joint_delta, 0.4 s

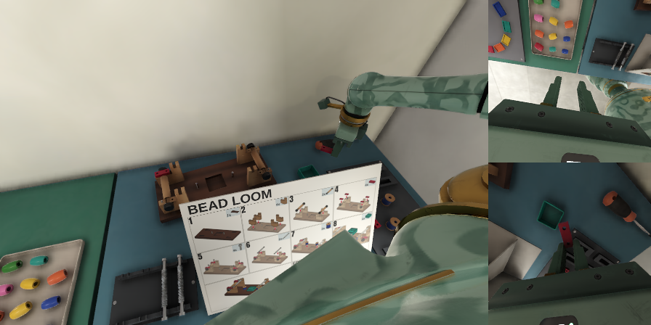R joints 58 87 -77 100 107 -80 5, 349 -516 119, 0 0 -100, 53 -85 0, 15. L joints 102 71 -87 126 145 -124 78, 342 311 310, -7 1 -100, -35 -94 2, 32. Torso joints 423. Base. Head -31 50. Camera 105 -39 609, 55 -32 -77, -51 -86 0

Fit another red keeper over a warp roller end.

R586298493409497379320485 L499500500500499501499500 B500500500 E500500
